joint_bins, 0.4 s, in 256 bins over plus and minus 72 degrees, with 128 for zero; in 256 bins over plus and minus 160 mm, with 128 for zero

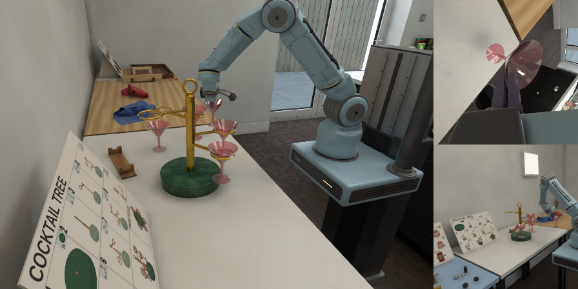R joints 6 39 -34 107 -37 43 2, 438 -350 155, -25 -53 -81, -34 -74 58, 3. Torso joints 515. Camera 797 760 524, -30 -85 -43, -95 31 3

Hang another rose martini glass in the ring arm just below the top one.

119 107 137 133 115 115 103 0 128
